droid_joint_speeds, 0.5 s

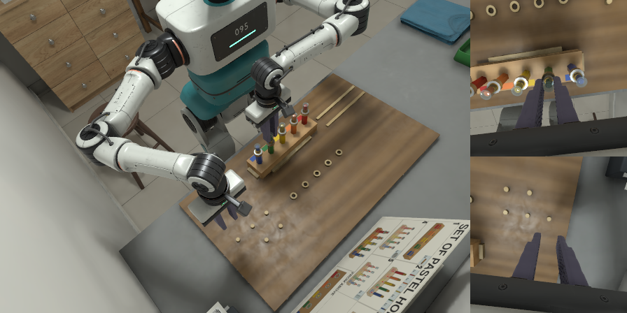R joints 98 58 -88 89 -86 99 -153, 493 -359 175, 0 0 -100, 6 -100 0, 28. L joints 97 -2 -88 91 98 -92 96, 358 -91 155, -1 0 -100, 6 -100 0, 18. Torso joints 339. Base. Camera 809 -448 970, -48 24 -84, 62 77 -14

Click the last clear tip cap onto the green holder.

[0.00, 0.00, 0.00, -0.01, 0.00, 0.00, 0.00, 0.78, -0.01, 0.00, -0.05, 0.02, -0.03, 0.05, 0.01, 0.92, 0.000, 0.000, 0.000, 0.000]
